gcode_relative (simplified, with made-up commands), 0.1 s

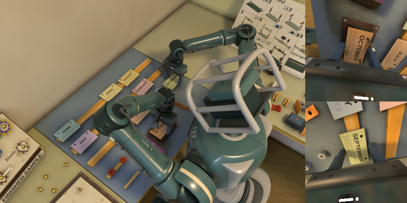R 419 -276 21, 1 -1 -100, 100 -1 1, 67. L 298 -16 25, 0 0 -100, 100 0 0, 60. Base. Camera -52 549 1055, 36 -50 -79, -79 -61 3

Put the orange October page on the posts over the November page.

T1 G91 G1 X0.0 Y0.0 Z0.0 A0.0 B0.0 C0.0 S58.2
T2 G91 G1 X0.0 Y0.0 Z0.0 A0.0 B0.0 C0.0 S67.3
